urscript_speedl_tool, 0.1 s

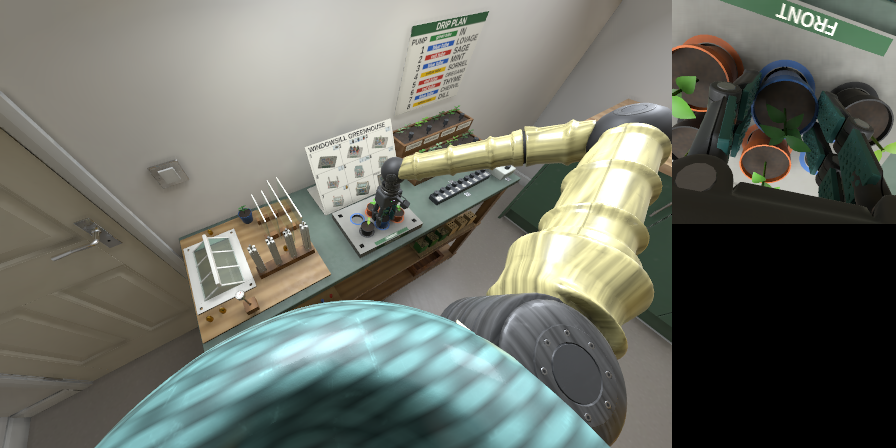R 188 734 591, 0 100 -1, -88 0 -48, 51. Base. Head -25 53. Camera 1667, 0 80 60, 100 0 0

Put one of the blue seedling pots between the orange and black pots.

speedl(in_tool([0.000, -0.002, 0.033, 0.00, 0.00, 0.00]), a=5)
rq_move(157)
set_base([0.000, 0.000, 0.00])
set_head([0.00, 0.00])
